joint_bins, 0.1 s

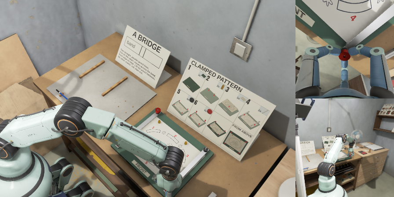R joints 59 44 65 11 65 11, 316 -536 46, 1 0 -100, 28 -96 1, 22, tips 0 -19 131, 17 9 132, -16 9 131. Torso joints 149. Base. Camera -45 -781 1147, 44 45 -78, 72 -70 1

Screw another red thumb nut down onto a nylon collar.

128 128 129 127 127 174 12 128 128 128 128 128 128 128 128 128 128 128 128 128
